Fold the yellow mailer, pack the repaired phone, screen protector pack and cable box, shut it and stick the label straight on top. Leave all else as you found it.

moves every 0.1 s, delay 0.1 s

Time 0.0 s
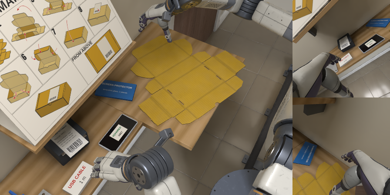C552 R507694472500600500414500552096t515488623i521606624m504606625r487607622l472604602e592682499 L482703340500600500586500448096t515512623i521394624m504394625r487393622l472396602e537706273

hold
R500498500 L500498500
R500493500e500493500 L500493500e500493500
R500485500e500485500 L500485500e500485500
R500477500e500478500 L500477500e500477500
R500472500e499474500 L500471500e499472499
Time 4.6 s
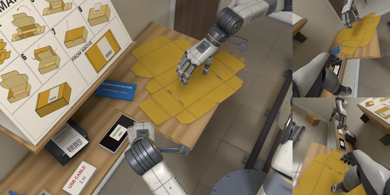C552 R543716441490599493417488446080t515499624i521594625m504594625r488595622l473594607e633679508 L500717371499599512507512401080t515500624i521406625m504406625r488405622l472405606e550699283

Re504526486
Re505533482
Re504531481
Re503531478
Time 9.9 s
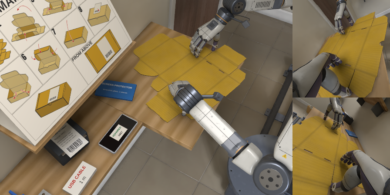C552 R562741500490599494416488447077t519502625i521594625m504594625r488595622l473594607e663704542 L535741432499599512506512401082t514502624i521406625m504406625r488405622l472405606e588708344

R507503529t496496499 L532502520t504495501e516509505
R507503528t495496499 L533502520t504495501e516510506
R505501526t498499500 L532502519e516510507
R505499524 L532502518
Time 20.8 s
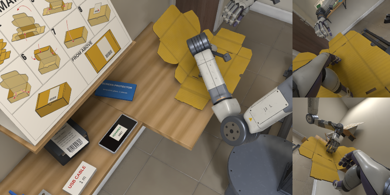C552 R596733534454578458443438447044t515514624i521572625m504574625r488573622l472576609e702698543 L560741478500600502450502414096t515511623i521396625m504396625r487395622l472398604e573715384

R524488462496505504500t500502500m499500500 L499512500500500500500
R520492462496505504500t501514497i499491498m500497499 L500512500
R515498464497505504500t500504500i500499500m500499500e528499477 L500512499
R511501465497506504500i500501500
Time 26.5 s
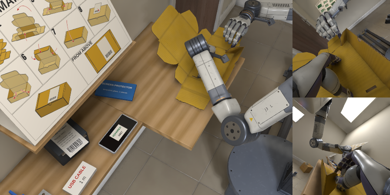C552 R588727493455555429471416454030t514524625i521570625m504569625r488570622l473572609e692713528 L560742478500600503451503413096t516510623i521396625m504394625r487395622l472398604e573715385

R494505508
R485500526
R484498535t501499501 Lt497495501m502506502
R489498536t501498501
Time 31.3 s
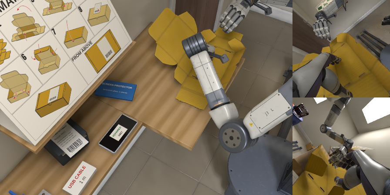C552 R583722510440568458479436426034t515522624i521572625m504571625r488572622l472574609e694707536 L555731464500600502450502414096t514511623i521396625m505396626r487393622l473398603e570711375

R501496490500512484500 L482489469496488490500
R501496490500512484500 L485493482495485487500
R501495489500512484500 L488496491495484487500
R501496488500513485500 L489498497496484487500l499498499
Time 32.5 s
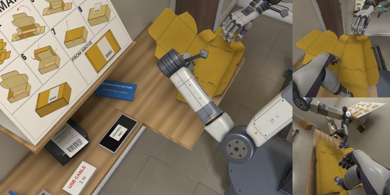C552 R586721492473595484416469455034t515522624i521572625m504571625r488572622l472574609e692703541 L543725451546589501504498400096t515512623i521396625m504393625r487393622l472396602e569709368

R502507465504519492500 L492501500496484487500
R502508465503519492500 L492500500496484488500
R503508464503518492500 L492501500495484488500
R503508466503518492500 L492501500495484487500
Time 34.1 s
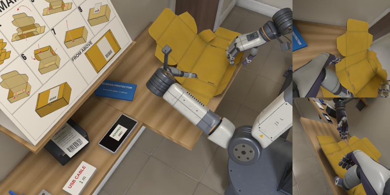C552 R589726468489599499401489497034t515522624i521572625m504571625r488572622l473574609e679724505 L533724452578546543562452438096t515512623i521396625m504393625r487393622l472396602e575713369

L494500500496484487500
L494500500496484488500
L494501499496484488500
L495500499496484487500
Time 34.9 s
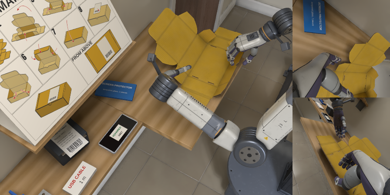C552 R589726468489599499401489497034t515522624i521572625m504571625r488572622l473574609e679724505 L527723452566527571560425473096t515512623i521396625m504393625r487393622l472396602e579715369

hold
hold
hold
hold
hold
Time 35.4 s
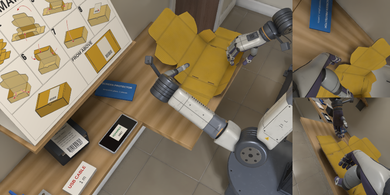C552 R589726468489599499401489497034t515522624i521572625m504571625r488572622l473574609e679724505 L527723452562524575557421478096t515512623i521396625m504393625r487393622l472396602e580716369

R501499500
R501499499
hold
hold
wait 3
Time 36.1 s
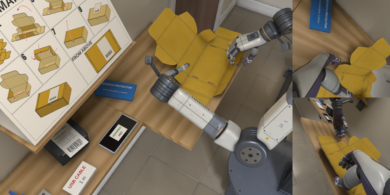C552 R589726468489599499401489497034t515522624i521572625m504571625r488572622l473574609e679724505 L527723452562524575557421478096t515512623i521396625m504393625r487393622l472396602e580716369

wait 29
R497511502500500499500
R494523503500500497500
R489529506501500494500
R485526507501500492500t500504500i500496500m500496500r500495500l500495500
R484520507500500491500
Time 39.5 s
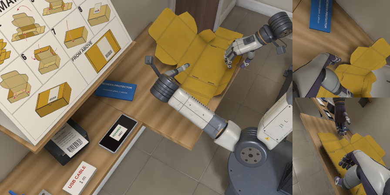C552 R587733469493600500400493497034t515522624i521572625m504571625r488572622l473574609e680724506 L527723452562524575557421478096t515512623i521396625m504393625r487393622l472396602e580716369

R486516506500500491500m500496500r500495500l500495500
R487512506500500491500t500503500i500496500m500496500r500495500l500495500
R488511506501500491500t500500501i500496500m500496500r500495500l500495500
Rt500498500m500496500r500495500l500495500
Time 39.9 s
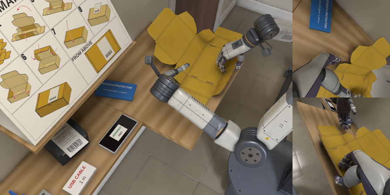C552 R582740472505600500400505497026t515526624i521567625m504567625r488566622l472568609e672724505 L527723452562524575557421478096t515512623i521396625m504393625r487393622l472396602e580716369

R497504502t500498500i500501500m500496500r500495500l500495500
R500501500m500496500r500495500l500495500
Rm500496500r500495500l500494500
Rm500496500r500495500l500494500
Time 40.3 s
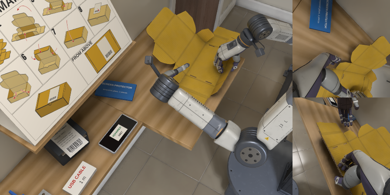C552 R580741473510600501401510497025t515523624i521566625m504562625r488560622l472561609e668724505 L527723452562524575557421478096t515512623i521396625m504393625r487393622l472396602e580716369

Rm500496500r500495500l500494500
Rm500496500r500495500l500495500
Rm500496500r500495500
Rt500508499i500498500m500499500r500503500l501505500
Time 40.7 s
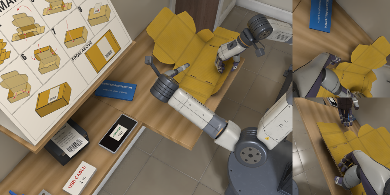C552 R580741473510600501401510497023t515523624i521567625m504557625r488554622l472554609e668724505 L527723452562524575557421478096t515512623i521396625m504393625r487393622l472396602e580716369

Rt501510498i500497499m500499499
Rt501510498i500496499
Rt501509498i500495499m500496498r500501500l500501500
Rt500506499i500495499m500495498l500499500
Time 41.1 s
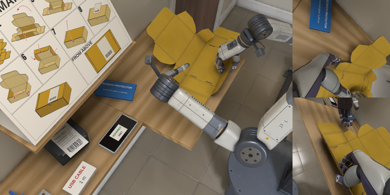C552 R580741473510600501401510497015t516531623i521565625m504556625r488556622l473559609e668724505 L527723452562524575557421478096t515512623i521396625m504393625r487393622l472396602e580716369

Rt500505499i500494499 Lt500502499i500495498
Rt499505499i500494499m501496499r500498500l500498500 Lt500509496i500488494m500494497r500497498l500499499
Rt500506499i500494498 Lt499517491i500480489m500488493r500489493l499493495
Rt500507499i500494499m500497500l500498500 Lt498520487i500478485m500481487r500485490l499489491
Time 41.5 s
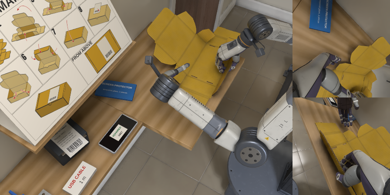C552 R580741473510600501401510497006t516535622i521561624m504552623r488556622l473558609e668724505 L527723452562524575557421478096t515514622i521393624m504392625r487393621l472396602e580716369

Rt500507498i499494498m500496499r500498500 Lt499516487r500483488l498481484
Rt500508497i499493498l500498500 Lt500508492i500490490m500490491r500489492
Rt500510497i499491497m500495498r500498500l500498500 Lt501504496i500496495m500493494r500491493
Rt500511497 Lt501501498r500494495l499495495
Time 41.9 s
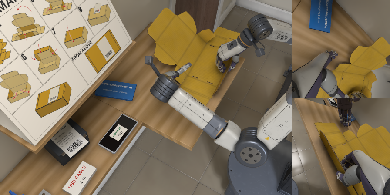C552 R580741473510600501401510497002t516538622i520559624m504551624r488554622l473556609e668724505 L527723452562524575557421478096t514535608i521372610m504374612r487375609l470381590e580716369

Rt500512496m500495498r500499500 Li500500499l499497496
Rt500514495i500490497m501494498r500498500l500498500 Lt500501499
Rt500515495m501493498
R500501500499499499500t501516494i500489496m501493497 L500500503499500499500t500496505i500505504m500505504r500505505l501503504
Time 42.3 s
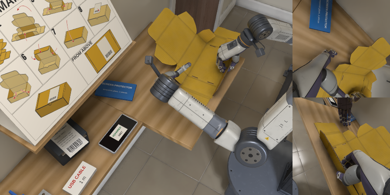C552 R580741473509600501401509497001t516538622i520558624m504550624r488552622l472554609e668724505 L527723452562524575557421478096t515536606i521371607m504370608r487369604l470377586e580716369

R499503500498499497500t501518493i500488496m501492496r500498500l500499500e494498506 L501499513497500496500
R499505501497500495500t501519492i500487495m501492496l500498500e490497509 L503498523496499492500t500496504m500505504r500505505l501503503
R498506501497500493500t500520491m501492496e488496511 L507499529496499492500t500496503i500503503m500504503r500504503
R499507501497500494500t500522491i499487495m500492496e491497509 L510500528497500494500t500497501i500501501m500501500
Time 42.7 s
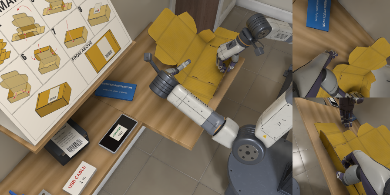C552 R580741473512599499401512496000t516538623i521557624m504549624r488550622l472552610e667723507 L527723456563523574553417481096t515533611i521375611m504374612r487374609l471381590e577716372

R500507500t500523490i499487495m500492496e495498506 L513500526t500501499m500500501
Rt500524489e500500502 L514500526t500498501i500501501m500500501
R501506500500500498500t500525489i499487495 L514499526t500491506i500506504m500503502
Rt500526488i499486494 L515500525t500499501i500501501m500501501
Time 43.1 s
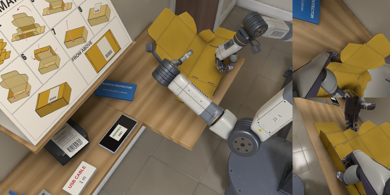C552 R579742473516599496401516496000t517538623i521556624m503547624r488549622l472551610e664722510 L532723467564522574548414483096t515531611i521376612m504375613r487376611l472383592e577717379

L516500523501500501500t500497502i500502501m500502501
Rt500528486i500486494 L518502520502500503500t500504498i500497499m500499500l499500500
Rt500529485i499485493 L516503510503500506500i500498499l500499500
Rt500530484 L516503501505500509500t500503498
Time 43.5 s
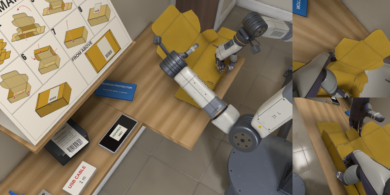C552 R580742473517598496402517497000t517538623i521555624m504546623r488549622l472550609e663722509 L538723475564523574550415483096t515527615i521378614m504377615r487376611l471382592e579718383

L516504495506501511500l500498498
L515504494506501511500l499497497
Rt499528486i502484493m501493497 L513505493505501511500
L512504494505500511500
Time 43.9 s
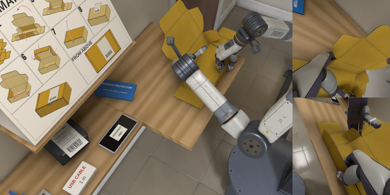C552 R580742473517598496402517496000t517540622i518555623m503546623r488549622l472550609e663722509 L544724475561526575561424477096t515530613i521376613m504377614r487376611l471380589e587721378

L511503494505500511500
L510502495505501511500
Rt498529486 L509502495505501511500i500501500l500501501
L509503495505501511500
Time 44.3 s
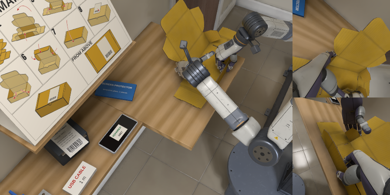C552 R580742473517598496402517496000t517539622i519555624m503545624r488549622l472550609e663722509 L549725472557530576571436472096t515530613i521376613m504377614r487376611l471379588e595723373

L510503495504501512500
Rt497529485 L510503495504501512500
L509504495504501512500l500499498
L509505495504501511500i500502502
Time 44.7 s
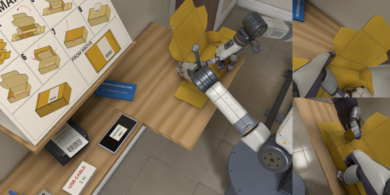C552 R580742473517598496402517496000t517539623i519555624m503545624r488549622l472550610e663722509 L552726470553535577580450467096t515530613i521376612m504376614r487376611l471381590e602723368

L509506496503501511500
L509506496503500511500l500499499
Rt496529485 L510506496504500511500i499504502
L509506497503501510500
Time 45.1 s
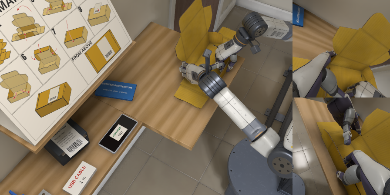C552 R580742473517598496402517496000t517539623i519555624m503545624r488549622l472550609e663722509 L555728468548539578587465464096t515530613i522375612m504376614r487376611l471382591e608723363

L506504498502501506500l499498497
Lm500501500l499498497
Li499504502l499497496
Rt495529484 Lm499502500l499498497
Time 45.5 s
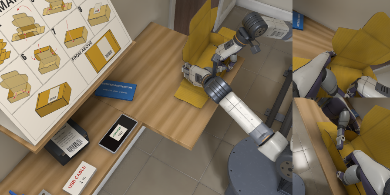C552 R580742473517598496402517497000t517539623i519555624m503546624r488549622l472550609e663722509 L557730467545541579589475463096t515530613i521377613m504376614r487376611l471381590e613722360

hold
L502503502501501502500l499498497
L503507503503503506500i500503502l500498496
Rt494529485i501483492 L504510504505504509500l500497496e504498496
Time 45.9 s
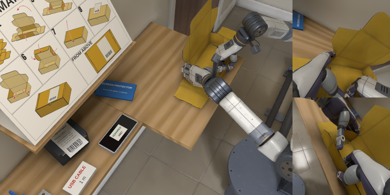C552 R580742473517598496402517497000t516539623i519555624m503546624r488549622l472550609e663722509 L557730467545541580589476462096t515530613i520377613m504376614r487376611l471381590e613722360

L505510505506505509500i501503502l499497495e503498495
L506508505504504507500l499496494
R501505498t491530484i497486494m502497498 L505505504i502503502m501499500l499498496
Lt497497501i502504502m501500500r500505504l500501500
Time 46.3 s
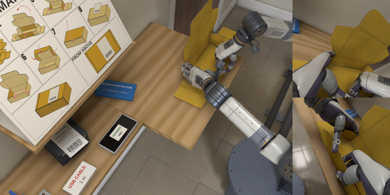C552 R579742474517598497402517498000t519538623i524555624m503543623r488549622l472550609e663722509 L557732468543541581590489458096t518530612i519375612m503377614r487376611l471379589e614721358

L504504504500502500500t497495503i502505503
Ll500501502
Lr500503501l500501501
Rt497519492i499490496m500497498 Lt496496502r500503501l500501501
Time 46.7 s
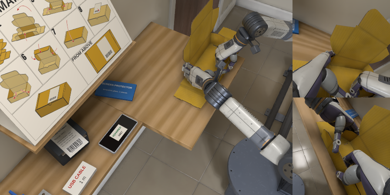C552 R580742473517598496402517497000t518539623i522555624m505546624r488549622l472550610e664722509 L558733468543541580590489457096t519529613i519376611m504377614r487379613l472382591e614721358

Rt498505498i500498499m500499499 Ll501500500
Rt500498500i500502500m500502500r500502500l500502500 Lr500502501
Rt499497500i500504500m500504500r500504500l500504500 Ll500501500
Rt499494500i501509501m501511502r500510500l500507500 L503503503l500501501
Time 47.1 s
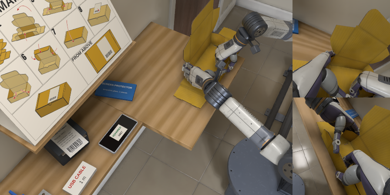C552 R580742473517598496402517497000t519537623i522555623m506546623r488549622l472551609e664722509 L558733468543541580590489457096t520528614i520376612m504377614r487379613l472382591e614721358

Rt497487500i500520502m500520501r500519501l500520500 Lt495499500i501503502
Rt496485500i500524503m500522502r499517500 Lt495500500i501502502l500498499
Rt497492501i500525503m499520502r500514500l499512500 Lt496501499i501502501l501500500
Rt499499501i499523503m498517502r500511500l500504499 Lt496502499i501502501m500499500l500501501
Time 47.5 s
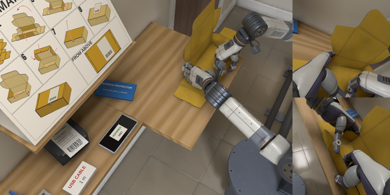C552 R580742473517598496402517496021t517525623i521563623m506560623r488563621l472568610e664722509 L558733468544541580589489457096t519528614i520376612m504377614r487379613l471382591e614721358

Ri500521502m498514502r500508500 Lr500502501
R500503501501500500500t500502500i500521502m497512502r500502500 Lt496501499
R501495502502503504500i500520502m498510503r500498500
R503484503503504507500i500517502m499506503r500496500 Lt496497501i501503502m500501500
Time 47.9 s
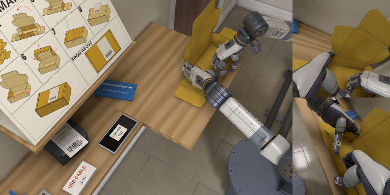C552 R580741472516599496401516496034t516524624i520573624m504573623r488574621l472571609e664722509 L558733468544541580589489456096t520530612i519375611m504376614r487378613l471383592e614721358

R504469506503500510500m500498501 Lt496493504i501505503m500502500r500503501l500501501
R506459510502493511500i500487501m501491500 Lt496493504
R506460517500487511500i500481500m502491499 Li501503502
R507468523498484510500i501482499
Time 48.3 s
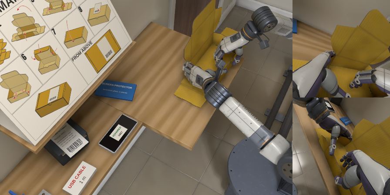C552 R581731475505600500400505496042t515524624i520587626m503576626r488570621l472572609e666722512 L558733469544541580589489456096t520530613i520377612m504378614r488380613l471383593e614721358

R509480530497483509500 Li500503502m500500501r500501500l500501501
R510490533497483509500m500499500 Lt495496502
R511495535497483509500i500499500
R511496535496482509500 Li500503502m500501501r500499500
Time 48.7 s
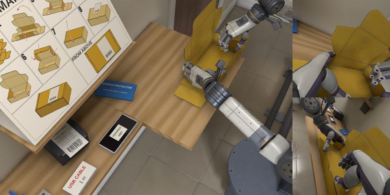C552 R584722485492600497404491474031t515524624i521570625m504570625r488570621l472572609e675716526 L558733469544541580589489456096t520528614i520378613m504378615r488380613l471384593e614721358

R511496536496482509500 Lt495497502
R512497536495483510500 Lt495498501i501502502
R513499537494484510500 Lt495499500r500501500
R514501536492485511500e537469519 Li500501501m500499500
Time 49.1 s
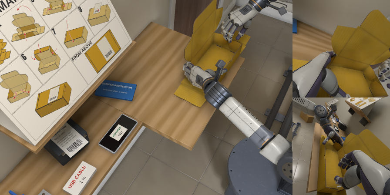C552 R588720498481598489414478453030t515524624i521569625m504570625r488570621l472572609e690704540 L558733469544541580589489456096t520528614i521378613m504379616r488379613l471384594e614721358

R514503537491486511500e531476510 Lt494500500
R515505536490487511500e525486502 Lr500499500
R515507537490487511500
R515508536489487512500 Ll501500500
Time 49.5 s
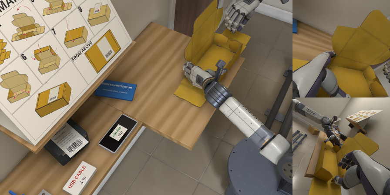C552 R593721512471592474429461442030t515524624i521569625m504570625r488570621l472572609e703694545 L559733469544541580589489456096t520528614i521377613m504378616r488380613l471384594e614721358

R514509536489488512500 Lt495500500r500501500
R514513534488488512500
R514518533487488511500
R514522531486488511500 Lr500499500
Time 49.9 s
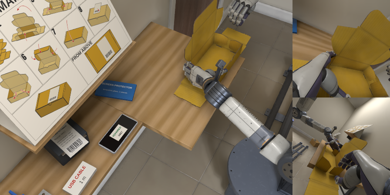C552 R598724525463582456446442439030t515524624i521569625m504570625r488570621l472572609e704698542 L559733469544541580589489456096t520529613i521377613m504378616r488380613l472384593e614721358

R513526530486489510500
R512525525488490509500
R507516515 Lr500501500
R502506505
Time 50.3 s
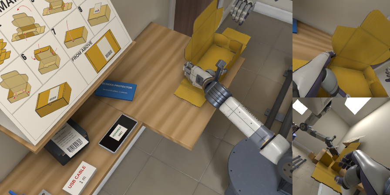C552 R604732536459566437464425445030t515524624i521569625m504570625r488570621l472572609e695704539 L558733469544541580589489456096t520529613i521377613m504378616r488379613l472384593e614721358

R500501499500498499500
Lr500499500
hold
R499501500500500500500
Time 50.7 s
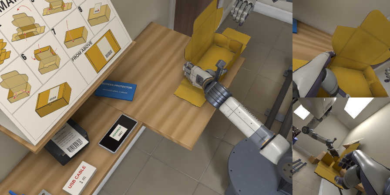C552 R605734538460564434467423446030t515524624i521569625m504570625r488570621l472572609e692704540 L559733469544541580589489456096t520529613i521377613m504378616r488379613l472384593e614721358

hold
R502505499500501500500
R510518495500503500500
R515529491500505500500
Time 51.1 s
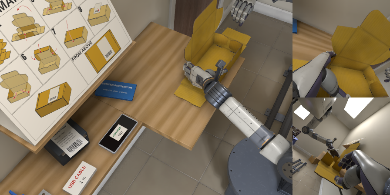C552 R604734538460564434466423446030t515524624i521569625m504570625r488570621l472572609e692705539 L558733469544541580589489456096t520529613i521377613m504378616r488379613l472384593e614721358

R508528487
R496517485
R488507482e497504495
R486499480
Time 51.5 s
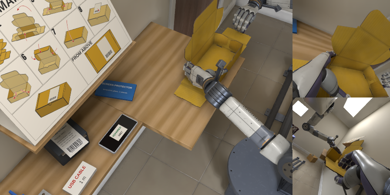C552 R607743533457564436464423447030t515524624i521569625m504570625r488570621l472572609e695708535 L559733469544541580589489456096t520529613i521377613m504378616r488379613l472384593e614721358

R486491480
R487486480
R487482481
R488480482
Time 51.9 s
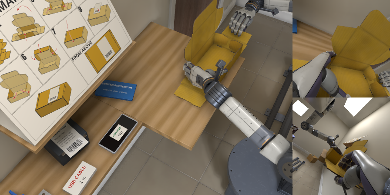C552 R602741526457564436464423447030t515524624i521569625m504570625r488570621l472572609e695709533 L559733469544541580589489456096t520529613i521377613m504378616r488379613l472384593e614721358

R490477485
R493475489t500501500
R495472493t500503500
R495470494e505493508
